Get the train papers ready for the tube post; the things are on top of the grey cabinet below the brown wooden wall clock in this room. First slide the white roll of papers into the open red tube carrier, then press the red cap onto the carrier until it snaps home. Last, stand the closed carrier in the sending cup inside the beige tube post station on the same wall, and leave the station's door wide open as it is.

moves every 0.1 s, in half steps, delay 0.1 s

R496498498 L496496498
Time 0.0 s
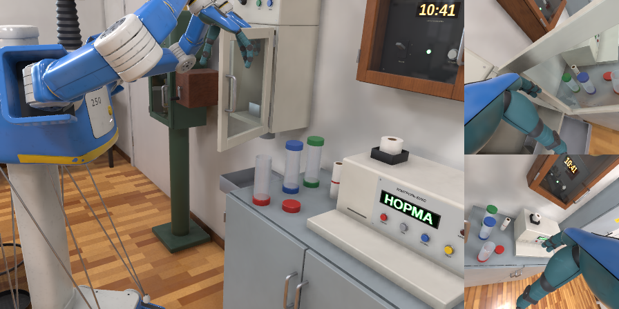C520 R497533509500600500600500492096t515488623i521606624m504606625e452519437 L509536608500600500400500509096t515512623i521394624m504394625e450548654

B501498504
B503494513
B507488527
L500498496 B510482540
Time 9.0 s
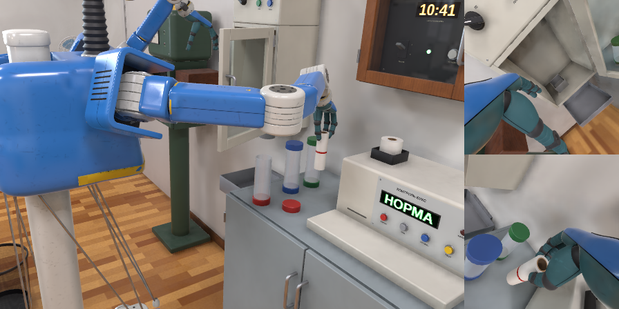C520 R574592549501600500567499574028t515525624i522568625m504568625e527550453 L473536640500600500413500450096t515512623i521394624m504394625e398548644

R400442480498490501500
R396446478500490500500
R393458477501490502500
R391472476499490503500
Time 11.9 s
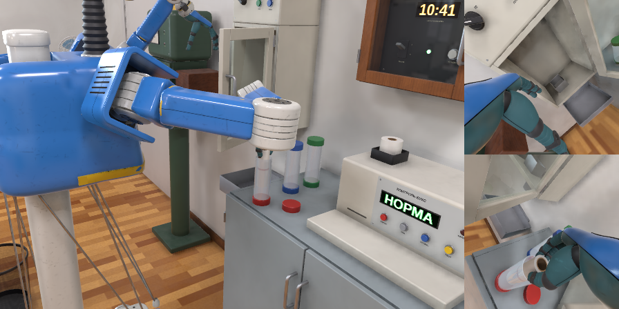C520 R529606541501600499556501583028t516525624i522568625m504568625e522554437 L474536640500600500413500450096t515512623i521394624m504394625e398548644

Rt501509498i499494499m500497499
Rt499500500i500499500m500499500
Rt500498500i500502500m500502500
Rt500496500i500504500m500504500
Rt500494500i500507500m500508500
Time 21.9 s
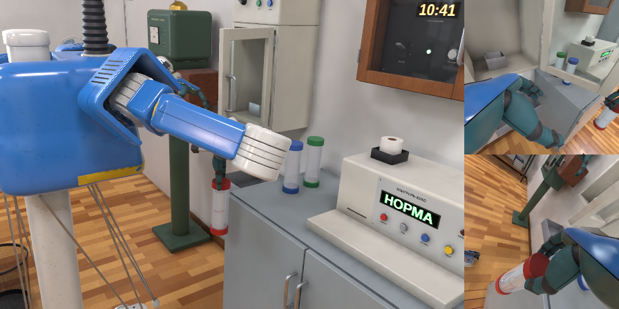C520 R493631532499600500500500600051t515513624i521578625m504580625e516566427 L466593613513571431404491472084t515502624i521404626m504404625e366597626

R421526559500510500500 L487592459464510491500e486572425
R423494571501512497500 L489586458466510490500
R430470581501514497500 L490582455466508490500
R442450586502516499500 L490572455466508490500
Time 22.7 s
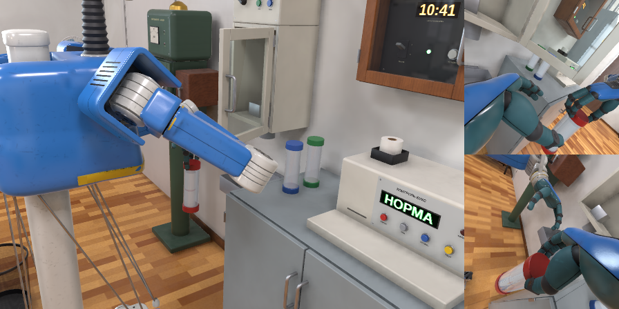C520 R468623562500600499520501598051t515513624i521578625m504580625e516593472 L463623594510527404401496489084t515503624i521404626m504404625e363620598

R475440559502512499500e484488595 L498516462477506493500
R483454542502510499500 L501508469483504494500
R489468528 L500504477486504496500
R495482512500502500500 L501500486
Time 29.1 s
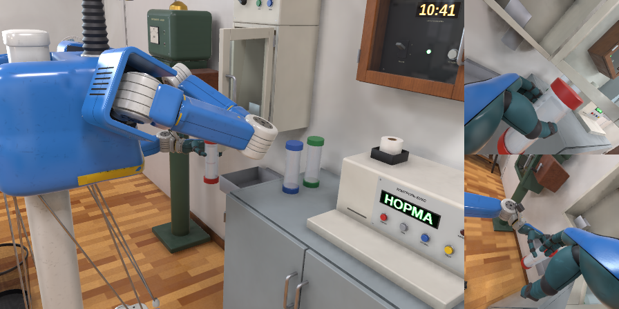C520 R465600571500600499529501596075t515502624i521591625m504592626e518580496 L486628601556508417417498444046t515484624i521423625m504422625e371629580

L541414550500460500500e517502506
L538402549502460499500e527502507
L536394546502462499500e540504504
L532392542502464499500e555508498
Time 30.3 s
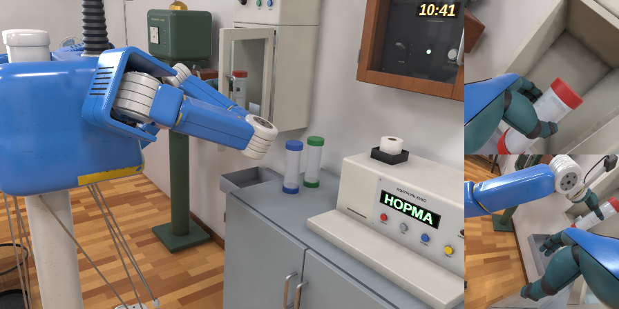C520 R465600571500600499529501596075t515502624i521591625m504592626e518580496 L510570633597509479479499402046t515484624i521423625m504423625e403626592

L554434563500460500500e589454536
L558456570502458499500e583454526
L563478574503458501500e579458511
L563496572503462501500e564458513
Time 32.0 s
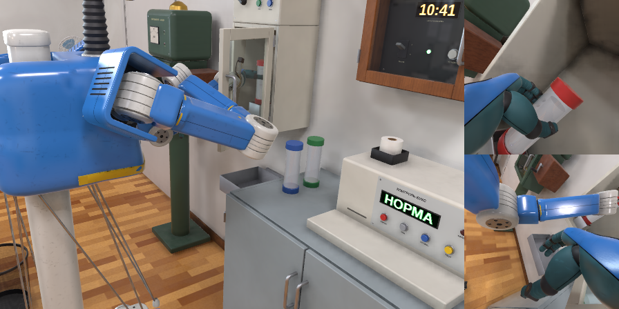C520 R465599570500600499529501596075t515502624i521591625m504592626e518580496 L535567665594509531532500405046t515484624i521423625m504423625e434609601

L498540497e478512506
L497538499e480510505
L498530497e486506504
L498520497e489504502
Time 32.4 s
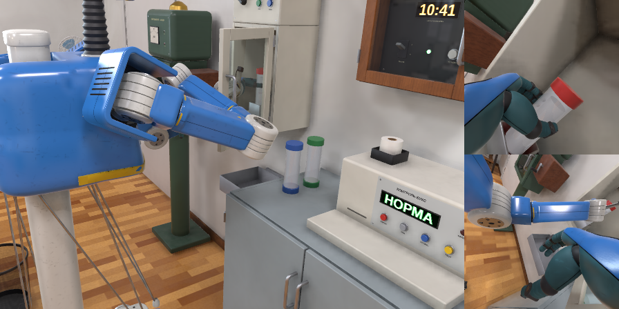C520 R465599571500600499529501596075t515502624i521591625m504592626e518580496 L535575665595509531532500405046t515484624i521423625m504423625e430612601

L498514497e495504499
L498506497
hold
hold
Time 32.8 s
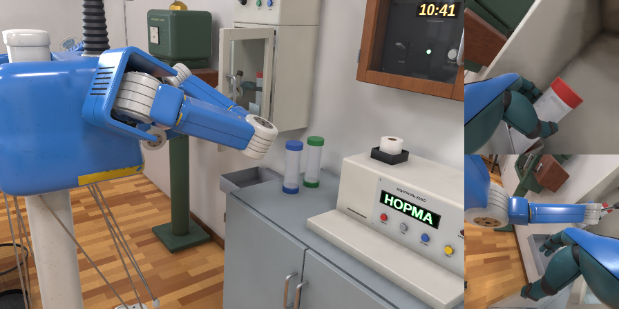C520 R465599570500600499529501596075t515502624i521591625m504592626e518580496 L535578664595509531532500405046t516484624i521423625m504423625e428613601

hold
Lt500484498i499510499m500506499
Lt499500500i499500500m500501500
Lt500502500i500498500m500498500
Lt500504500i500496500m500496500
Lt500510500i500490500m500490500
Lt499517499i500484499m500484499
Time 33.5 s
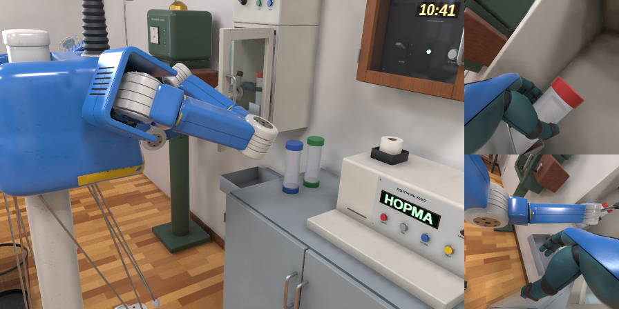C520 R465599570500600500529501596075t515502624i521591625m504592626e518580496 L535578664594509531532500405054t516488625i521419626m504419626e428613601

Lt499513500i500489500m500488500
Lt499506500
hold
Lt500499500
L490496492
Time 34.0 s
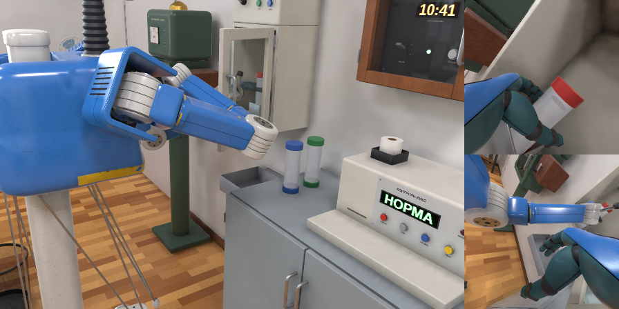C520 R465599570500600500529501596075t515502624i521591625m504592626e518580496 L535578664595509531532500405081t515501625i521406626m504405626e428613601

L473494481
L450494467
L430492453e449534484
L420492443e441538479
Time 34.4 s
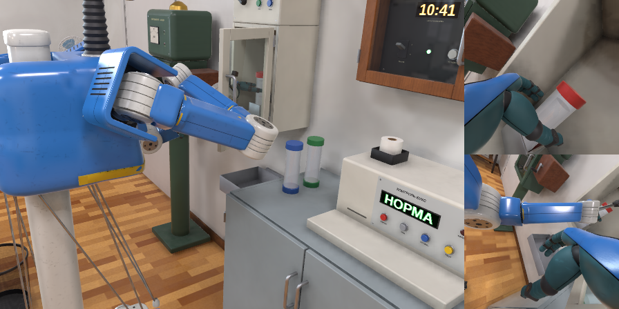C520 R465599570500600499529501596075t515502624i521591625m504592626e518580496 L528578660594509531532500405080t515501625i521406626m504405626e424616599

L417492438e438536474
L418492437e439534468
L419492434e440530466
L425492440e446526467
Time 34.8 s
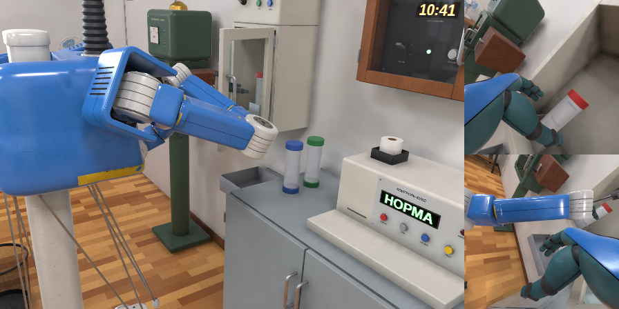C520 R465599570500600499529501596075t515502624i521591625m504592626e518580496 L511577648594509531532500405080t515501625i521406626m504405626e411623594

L436492447e454520469
L449494458e465514476
L463496469e474510483
L477496481
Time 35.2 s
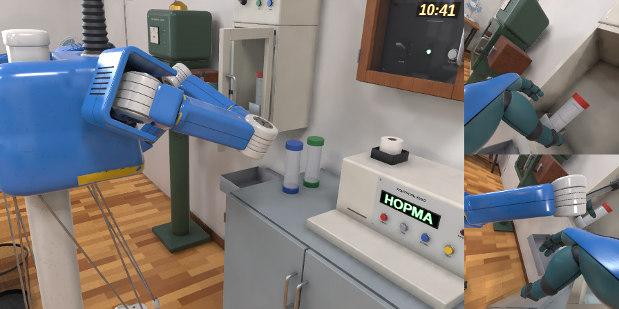C520 R465599570500600500529501596075t515502624i521591625m504592626e518580496 L499576638594509532532500405080t515501625i521406626m504405626e401628587

hold
hold
hold
hold
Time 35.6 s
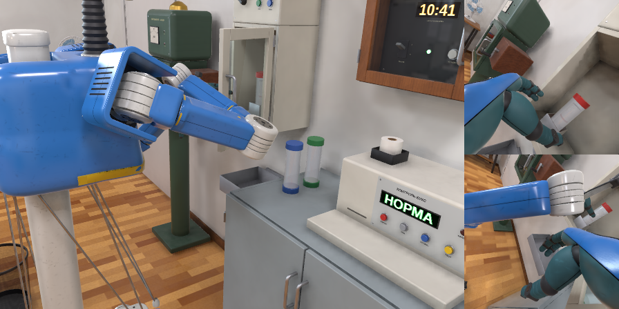C520 R465599570500600500529501596075t515502624i521591625m504592626e518580496 L497576637594509532532500405080t515501625i521406626m504405626e399629586

hold
hold
hold
hold
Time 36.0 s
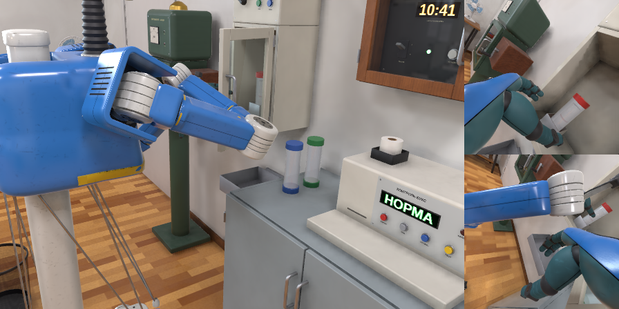C520 R465599570500600500529501596075t515502624i521591625m504592626e518580496 L497576637594509531532500405080t515501625i521406626m504405626e399629586

hold
hold
hold
hold
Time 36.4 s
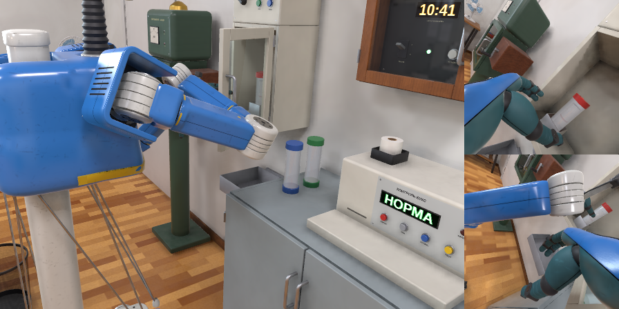C520 R465599570500600500529501596075t515502624i521591625m504592626e518580496 L497576637594509531532500405080t515501625i521406626m504405626e399629586

done
